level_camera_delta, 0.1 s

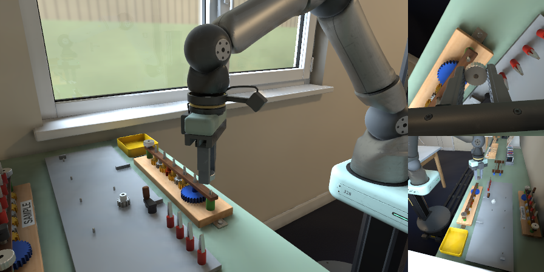R 6 240 475, 0 100 0, -28 0 -96, 28. Camera 1143, 0 33 94, 100 0 0

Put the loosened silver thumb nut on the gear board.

R485492480500550500472
